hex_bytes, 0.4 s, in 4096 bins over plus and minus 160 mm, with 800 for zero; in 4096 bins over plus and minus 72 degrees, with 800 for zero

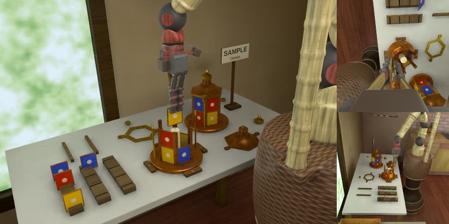R 1 419 910, -1 100 0, -50 -1 87, 3. Base. Camera 1444, -2 43 90, 100 5 0

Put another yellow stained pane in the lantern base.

6EF8108D2800800800FFF800800800
